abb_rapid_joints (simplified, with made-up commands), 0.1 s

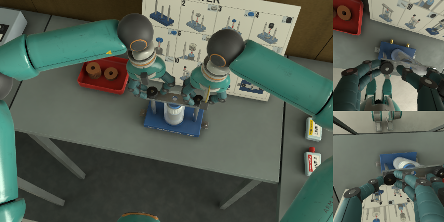R joints 124 63 -78 101 111 -87 -19, 489 -105 165, 1 11 -99, 9 99 11, 19, tips 0 -17 144, 12 19 147, -12 19 147. L joints 127 48 -80 90 -68 86 -15, 499 19 165, -1 -12 -99, 10 -99 11, 34, tips 0 26 145, 12 -25 146, -12 -25 147. Torso joints 411. Base. Camera 116 -65 905, 40 5 -91, 13 -99 0
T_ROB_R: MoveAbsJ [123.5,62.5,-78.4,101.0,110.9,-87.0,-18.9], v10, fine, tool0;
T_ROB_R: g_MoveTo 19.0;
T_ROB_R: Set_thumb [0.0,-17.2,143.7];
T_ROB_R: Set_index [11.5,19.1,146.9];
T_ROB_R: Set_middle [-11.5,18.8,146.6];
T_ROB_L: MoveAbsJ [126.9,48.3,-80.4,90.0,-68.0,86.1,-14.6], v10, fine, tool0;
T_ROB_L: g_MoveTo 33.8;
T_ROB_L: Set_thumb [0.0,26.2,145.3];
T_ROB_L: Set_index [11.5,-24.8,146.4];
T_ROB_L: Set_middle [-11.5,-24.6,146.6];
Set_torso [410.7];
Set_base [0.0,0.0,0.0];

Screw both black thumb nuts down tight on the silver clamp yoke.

T_ROB_R: MoveAbsJ [126.4,63.0,-81.0,101.0,112.9,-85.8,8.3], v150, fine, tool0;
T_ROB_R: g_MoveTo 4.2;
T_ROB_R: Set_thumb [0.0,2.8,134.7];
T_ROB_R: Set_index [11.5,-0.9,137.9];
T_ROB_R: Set_middle [-11.5,-1.2,137.6];
T_ROB_L: MoveAbsJ [130.7,49.2,-84.7,90.5,-65.2,83.5,12.2], v200, fine, tool0;
T_ROB_L: g_MoveTo 33.5;
T_ROB_L: Set_thumb [0.0,25.4,145.2];
T_ROB_L: Set_index [11.5,-24.8,146.3];
T_ROB_L: Set_middle [-11.5,-24.2,146.7];
Set_torso [407.6];
Set_base [0.1,0.0,0.0];
